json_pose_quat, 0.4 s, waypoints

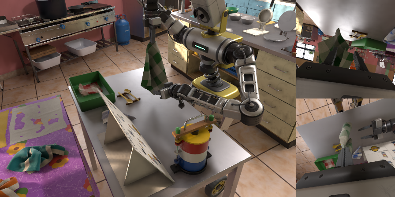R 315 -140 372, 0 0 -100, 12 99 0, 2. L 347 -32 132, 4 -91 -41, 100 4 0, 51. Base. Camera 920 800 757, -43 -71 -56, -84 53 -4
{"right": {"position": [0.315, -0.140, 0.372], "rotation": [0.000, -0.062, -0.998, 0.000], "gripper": 0.002}, "left": {"position": [0.347, -0.032, 0.132], "rotation": [0.393, 0.581, 0.606, -0.376], "gripper": 0.051}, "base": [0.000, 0.000, 0.000]}

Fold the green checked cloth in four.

{"right": {"position": [0.317, -0.156, 0.376], "rotation": [0.000, 0.074, -0.997, -0.001], "gripper": 0.000}}
